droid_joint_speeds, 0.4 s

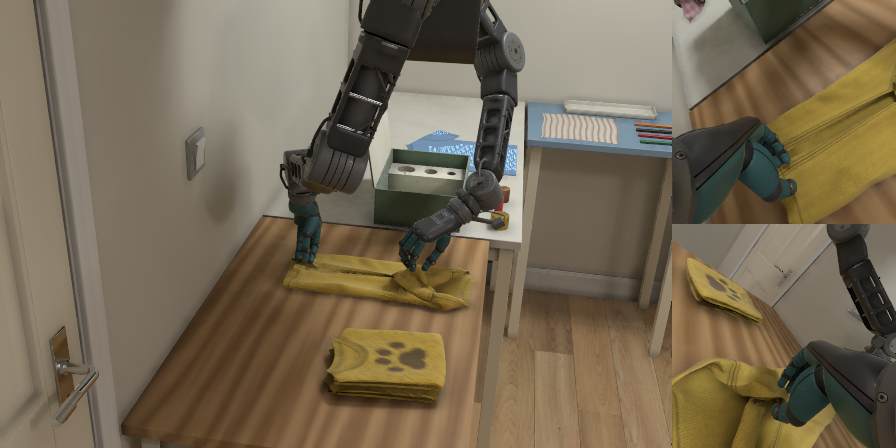R joints -38 20 -64 82 -108 -42 97, -5 16 58, 31 5 -95, 74 61 27, 24, tips 15 27 124, 21 66 125, 4 66 125, -13 66 122. L joints 18 12 -77 78 24 -67 -24, 253 -1 44, 2 52 -85, 5 85 52, 25, tips 15 -27 124, 21 -66 125, 4 -69 126, -12 -67 121. Torso joints 634. Base. Camera -72 1683 965, 14 -89 -44, -99 -16 2

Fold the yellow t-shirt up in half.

[-0.46, 0.03, 0.51, 0.71, 1.12, 0.54, -1.46, 0.68, 0.000, -0.004, 0.000, 0.000, 0.005, 0.000, 0.000, 0.005, 0.000, 0.000, 0.005, 0.000, -0.08, 0.41, 0.16, 0.47, 0.36, 0.38, -0.23, 0.68, 0.000, 0.003, 0.000, 0.000, -0.005, 0.000, 0.000, -0.001, -0.002, 0.000, -0.005, 0.000, 0.001, 0.000, 0.000, 0.000]
